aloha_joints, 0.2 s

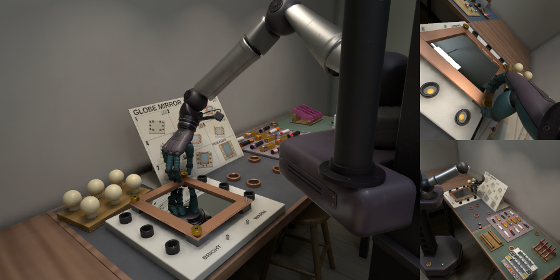R joints -6 65 38 81 2 50 -106, 428 340 64, 0 0 -100, -68 73 0, 42, tips 15 18 125, 24 74 125, 7 75 126, -10 40 66, -21 39 60. Torso joints 733. Base. Camera -401 446 436, 93 -22 -31, -25 -97 -6
[-0.111, 1.132, 0.665, 1.418, 0.038, 0.876, -1.857, 0.43, 0.015, 0.018, 0.125, 0.024, 0.074, 0.125, 0.007, 0.075, 0.126, -0.010, 0.040, 0.066, -0.021, 0.039, 0.060, 0.733, 0.000, 0.000, 0.000]

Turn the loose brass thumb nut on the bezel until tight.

[-0.120, 1.113, 0.674, 1.481, 0.044, 0.824, -1.841, 0.42, 0.016, 0.019, 0.125, 0.023, 0.075, 0.126, 0.007, 0.074, 0.126, -0.010, 0.040, 0.066, -0.021, 0.039, 0.060, 0.733, 0.000, 0.000, 0.000]
